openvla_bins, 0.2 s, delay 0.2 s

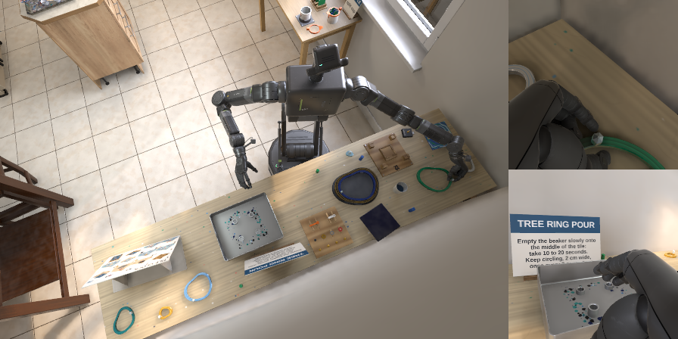R -8 49 1483, 54 69 48, -31 69 -65, 96, tips 15 -12 123, 21 106 124, 4 106 125, -13 107 122, -28 104 102. L 1121 55 1559, -23 83 51, -97 -19 -14, 13, tips 14 -27 125, 15 -67 125, 7 -43 74, -10 -40 66, -22 -39 59. Base. Camera 1588, -7 -33 -94

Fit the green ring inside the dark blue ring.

128 128 128 128 128 128 255 128 128 128 128 128 128 128 128 128 128 128 128 128 128 128 128 128 128 128 128 128 13 128 128 128 128 129 128 128 128 128 128 128 128 128 128 128 128 128 128
